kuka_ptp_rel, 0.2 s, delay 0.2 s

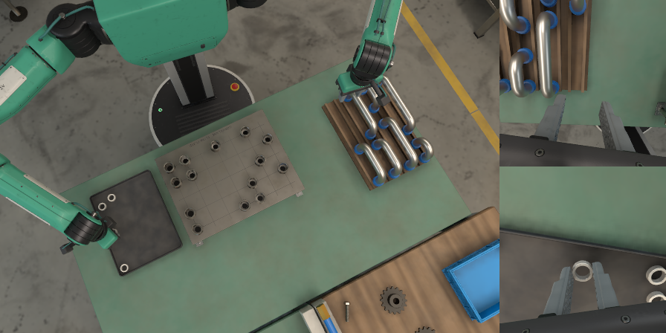R joints 89 61 -106 99 -93 74 -80, 571 -389 890, -1 -1 -100, -88 -47 1, 24. L joints 102 84 -91 121 97 -99 37, 435 441 1077, 0 0 -100, 0 -100 0, 42. Torso joints 656. Base. Camera 784 20 2081, -23 7 -97, 32 95 -1

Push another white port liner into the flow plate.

R: PTP_REL {A1 0.64, A2 -4.62, A3 1.22, A4 -0.44, A5 0.83, A6 1.60, A7 4.00}
R: GRIP(18.5)
L: PTP_REL {A1 -0.14, A2 0.04, A3 -0.11, A4 0.11, A5 -0.15, A6 0.21, A7 0.04}
SET_torso({t1 1.9})
